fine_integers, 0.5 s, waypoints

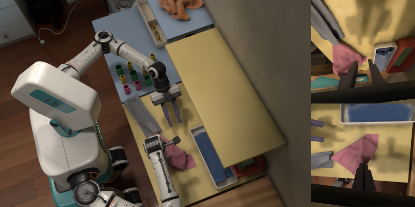R 352 -126 107, 12 10 -99, -12 -99 -12, 2. L 461 12 118, 2 -65 -76, 100 4 0, 34. Base. Camera 267 -600 1515, 9 46 -88, 93 -35 -9
35241,-12645,10689,-30208,1893,-1752,214,46126,1158,11753,17632,18416,-6619,3411,0,0,0

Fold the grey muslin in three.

33684,-12080,11016,-29843,1516,-617,0,46935,-2037,11049,17737,18493,-6532,3411,21,0,-3
